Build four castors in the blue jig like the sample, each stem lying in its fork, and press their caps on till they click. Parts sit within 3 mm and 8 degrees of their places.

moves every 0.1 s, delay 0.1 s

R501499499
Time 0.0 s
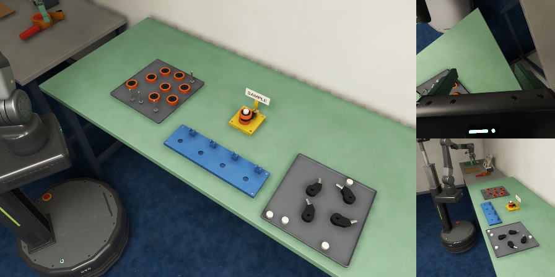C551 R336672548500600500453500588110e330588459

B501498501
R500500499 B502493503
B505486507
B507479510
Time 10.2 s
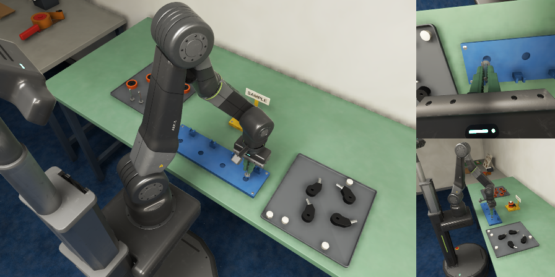C551 R538728399500600500418500557007e489592389

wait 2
R498500501
hold
R499500501
hold
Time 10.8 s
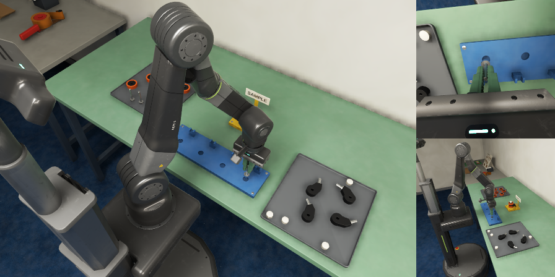C551 R538729399500600500418500557007e489592389

hold
R499508500
R499516501
R499516501
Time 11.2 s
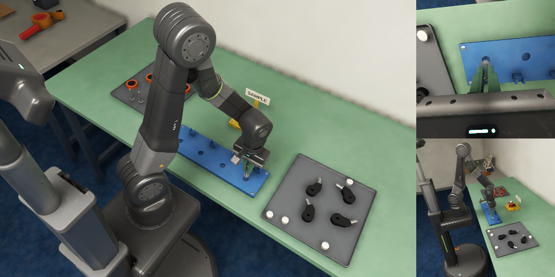C551 R537731399500600500418500557007e490592390

R500511500
R499509499
R499507500
R499505500
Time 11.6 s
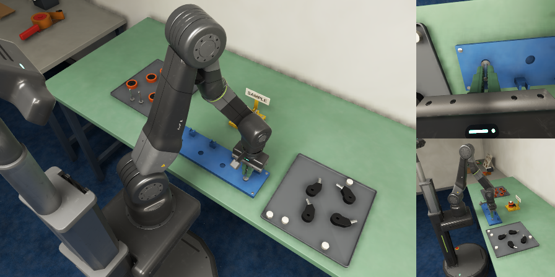C551 R537737399500600500418500557007e496595394

hold
hold
R500500500500500500517
hold
hold
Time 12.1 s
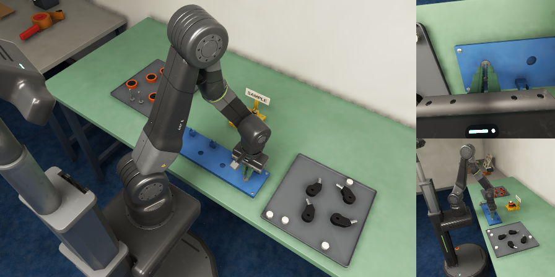C551 R538737399500600500418500557007e497596394

hold
hold
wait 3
R499491499
R498481500
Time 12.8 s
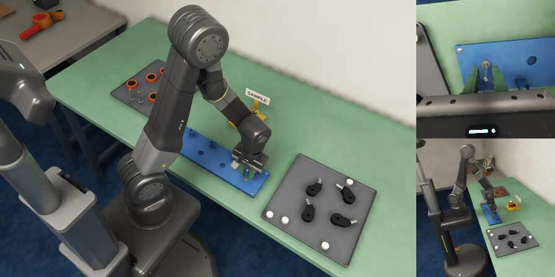C551 R538737399500600500418500557024e495595393

R496471505
R494467514500500500503
R489475528
R483487542
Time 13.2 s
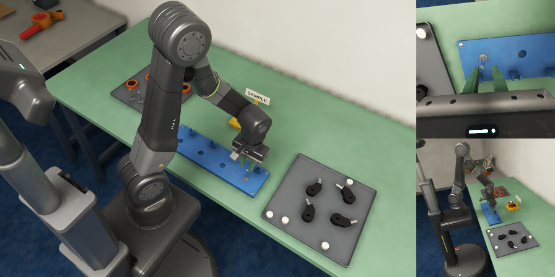C551 R536726402500600500418500557024e486591389

R481495549
R481498549
R480500548501500500500
R480500549
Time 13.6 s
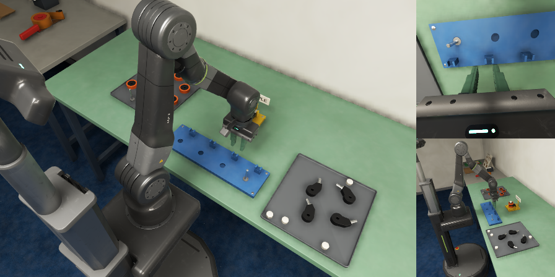C551 R529722422500600499418500558027e480590394

R480501549
R481501549
R481501549
R481501549
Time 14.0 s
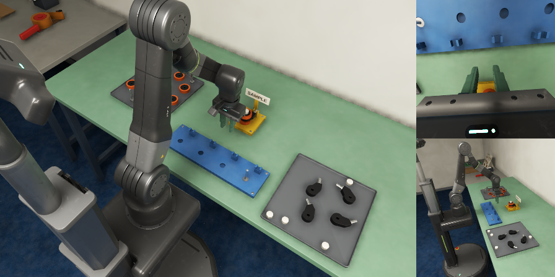C551 R519722446500600500418500558027e476593406

R481500549
R481500548
R480500548
R480500548
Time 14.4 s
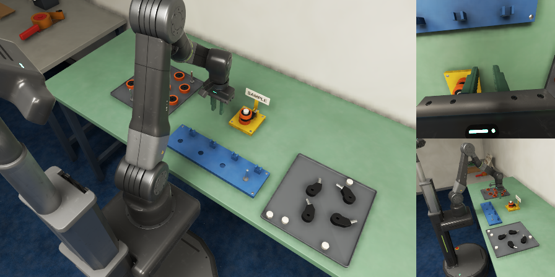C551 R510723468500600500418500558027e473598417

R481500548
R481500547
R481500547
R481500548
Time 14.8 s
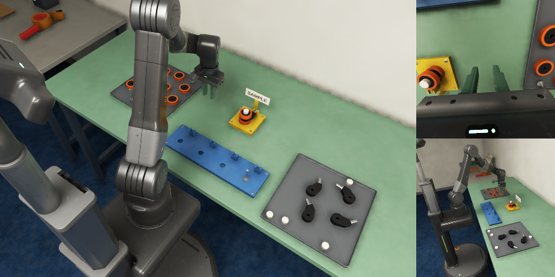C551 R503723487500600500418500558027e471602426

R481500548
R481500547
R481500547
R482501547
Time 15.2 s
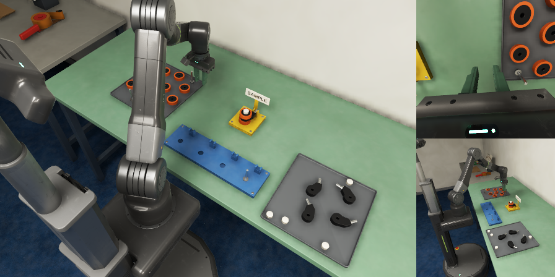C551 R493723511500600500418500558027e466613442

R483502544
R485503538
R489505527
R494506516
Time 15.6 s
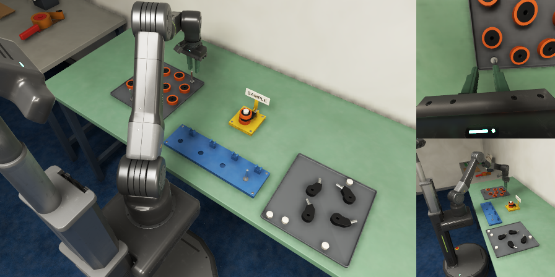C551 R486725530500600500418500557027e463623452

R498504506
hold
hold
hold
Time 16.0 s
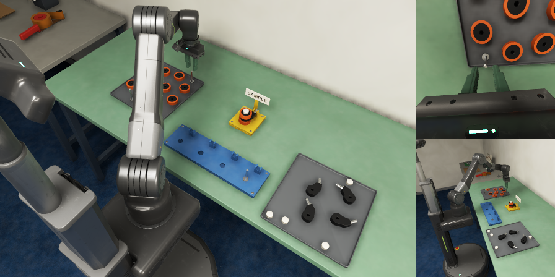C551 R485726533500600500418500558027e463625453

R500499499
hold
R500498498
hold
R501499498
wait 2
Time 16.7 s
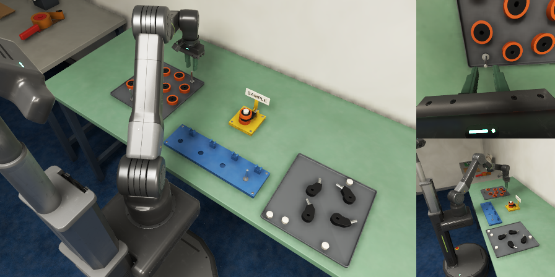C551 R485726533500600500418500558027e463625453

hold
R500506498
R500514498
R500520499
R500521499
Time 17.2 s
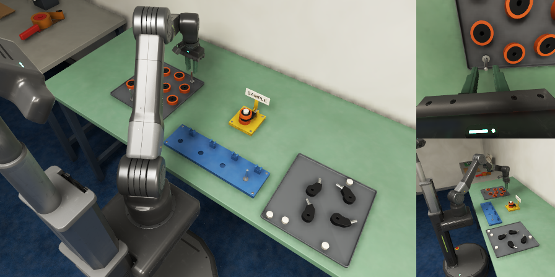C551 R485732533500600500418500558027e463627455

R500517498
R500509499500500500473
R500504499
R500502499
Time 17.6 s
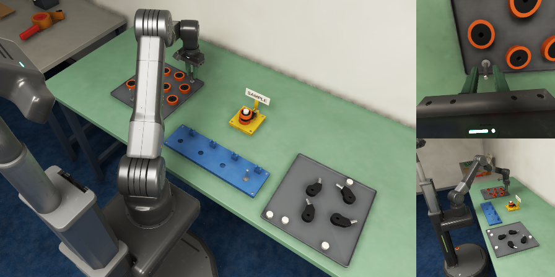C551 R485737533500600500418500558027e463630457

hold
hold
hold
hold
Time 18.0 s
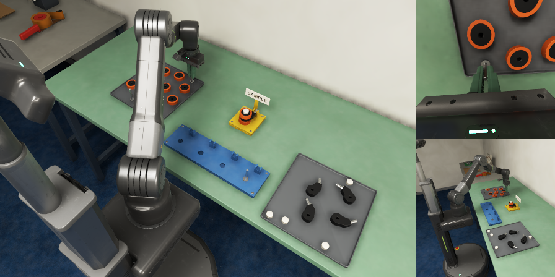C551 R485738533500600500418500558007e463630457

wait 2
R500490499
R501481496
R504476484
R508476471
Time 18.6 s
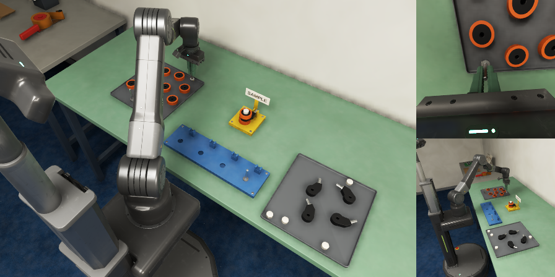C551 R485732530500600500418500557007e463625453

R511482459
R513490452
R513494449
R513496448
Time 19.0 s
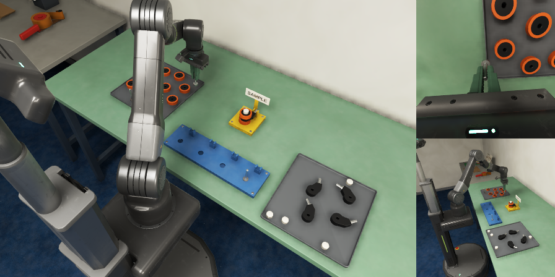C551 R490726514500600500418500557007e465615444

R514497448
R514497448
R513496449
R513496449
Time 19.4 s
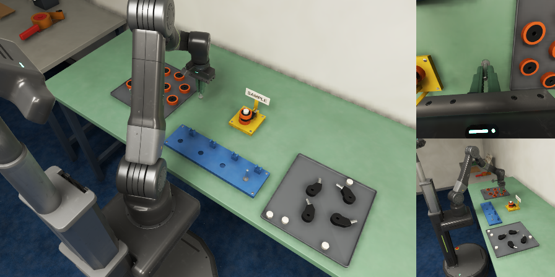C551 R497725488500600500418500558007e468602427

R514497448
R514497448
R513497449
R513497449
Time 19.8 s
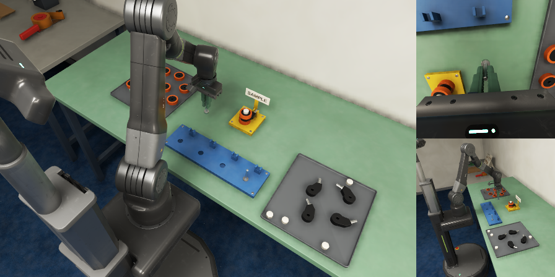C551 R502724469500600500418500557007e470597417

R513497449
R513497449
R513497449
R513497448
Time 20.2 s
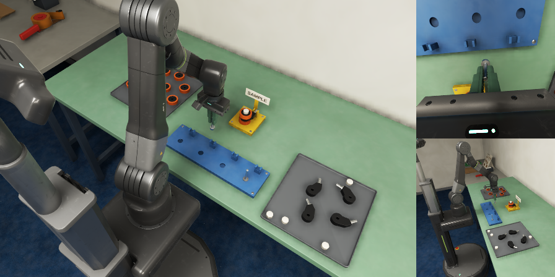C551 R508723446500600500418500558007e471592405

R513498449
R513500450
R513503453
R511507459
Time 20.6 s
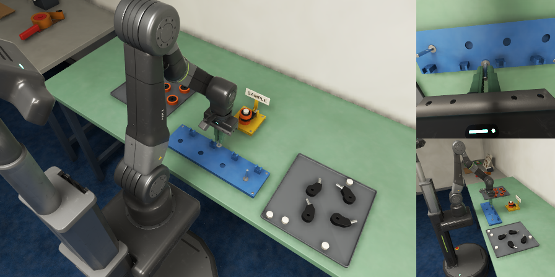C551 R514723424500600501418499558007e472589393

R507510472
R504512486
R502508495
hold
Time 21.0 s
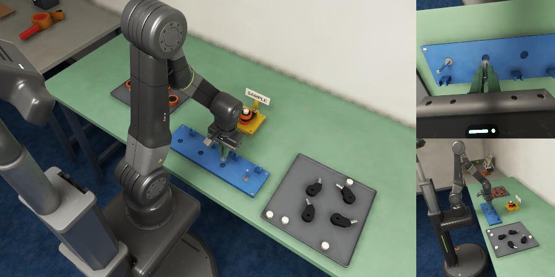C551 R517727413500600500418500558007e476589391

hold
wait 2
R499500501
hold
hold
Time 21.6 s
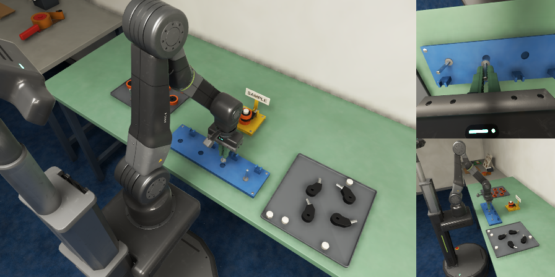C551 R517728414500600500418500557007e476589392

R500500500
hold
hold
R499506500
R499512500
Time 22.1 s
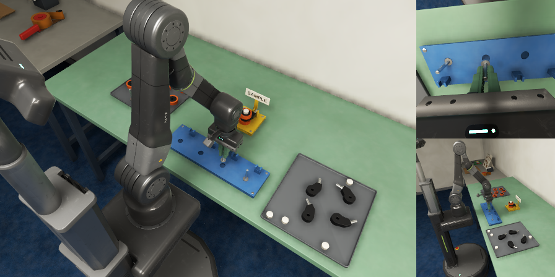C551 R517728414500600500418500558007e477590393

R499514500
R500513500
R500510500
R500507499
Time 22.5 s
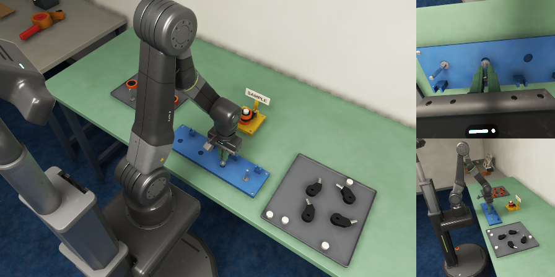C551 R517734414500600500418500557007e481592397

R499505499
R499505500
R500503500
hold
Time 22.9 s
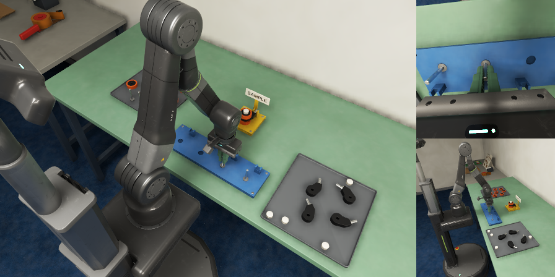C551 R517737414500600500418500557007e483593400

hold
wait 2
R499500500500500500517
hold
hold
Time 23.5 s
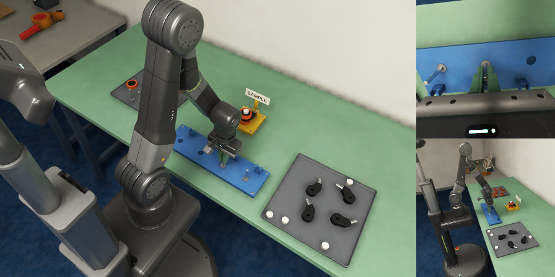C551 R517737414500600500418500558007e484593400

hold
hold
hold
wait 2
R500491499
